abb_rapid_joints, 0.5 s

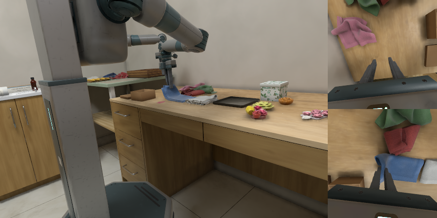R joints 72 -6 -84 78 70 -97 86, 551 154 804, 0 -7 -100, -6 -100 7, 13. L joints 84 46 -85 75 84 -85 -63, 725 395 881, 7 0 -100, -100 4 -7, 45. Torso joints 667. Base. Camera -282 -832 962, 60 77 -23, 77 -63 -9
T_ROB_R: MoveAbsJ [71.9,-6.3,-84.1,78.0,70.0,-97.4,86.1], vmax, fine, tool0;
T_ROB_R: g_MoveTo 12.7;
T_ROB_L: MoveAbsJ [84.0,46.0,-85.4,74.7,83.8,-85.2,-63.5], vmax, fine, tool0;
T_ROB_L: g_MoveTo 45.2;
Set_torso [666.7];
Set_base [0.0,0.0,0.0];

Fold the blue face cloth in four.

T_ROB_R: MoveAbsJ [69.9,9.7,-78.4,97.5,71.6,-91.2,87.7], vmax, fine, tool0;
T_ROB_R: g_MoveTo 8.6;
T_ROB_L: MoveAbsJ [83.9,46.1,-85.4,74.7,83.8,-85.1,-63.5], vmax, fine, tool0;
